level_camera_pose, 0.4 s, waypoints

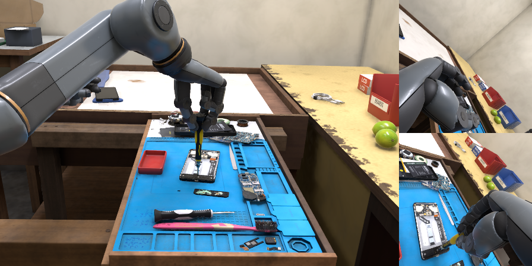R 5 228 653, 6 100 5, 78 -8 62, 4, tips 17 35 123, 24 56 124, 6 54 124, -14 43 56. L -221 193 742, 100 2 -5, -6 5 -100, 43, tips 17 -17 124, 26 -76 125, 6 -76 125, -13 -40 67. Camera 353, 1 36 93, 100 -3 0
R501557413506600505578492562004t500500500i500500500m500500500r500500500 L445548436600502495494505400043t500500500i500500500m500500500r500500500

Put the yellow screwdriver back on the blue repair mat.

R501557414508600501600492505000t502510497i500494498m500496498
